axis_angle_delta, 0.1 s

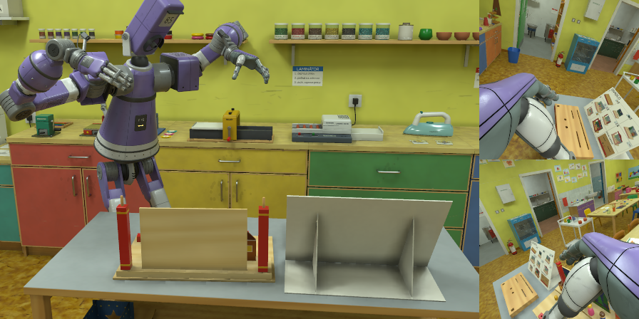R 467 -243 526, 20 75 -63, 98 -14 13, 96, tips 15 -12 123, 21 106 124, 4 106 125, -13 107 122. L 477 246 513, 64 -40 -65, -53 -85 0, 96, tips 15 12 123, 21 -106 124, 4 -106 125, -13 -107 122. Base. Camera 1932 -865 704, -78 57 -27, 59 81 0

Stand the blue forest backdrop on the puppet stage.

right position: 0.0 -0.1 0.0
left position: 0.0 -0.1 0.0; rotation: 0.72 -0.60 -0.36 0.1
base: 3.8 3.2 -0.6
